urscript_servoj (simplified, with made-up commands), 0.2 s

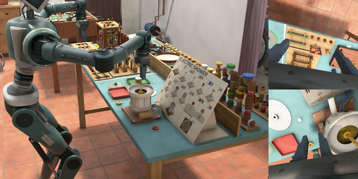R joints 83 48 -76 84 -95 98 46, 524 -291 172, 0 1 -100, -18 -98 -1, 25. L joints 110 71 -92 122 -75 101 -128, 360 294 253, 0 0 -100, 0 100 0, 110. Torso joints 385. Base. Camera -124 -1718 791, 35 84 -41, 92 -39 0
right: servoj([1.4529, 0.8403, -1.3288, 1.4701, -1.6590, 1.7135, 0.7983])
right: rq_move(198)
left: servoj([1.9138, 1.2319, -1.6014, 2.1241, -1.3177, 1.7572, -2.2259])
left: rq_move(0)
set_torso([0.385])
set_base([0.000, 0.000, 0.0000])

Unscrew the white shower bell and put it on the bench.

right: servoj([1.4447, 0.8770, -1.3090, 1.4261, -1.6696, 1.7158, 1.1740])
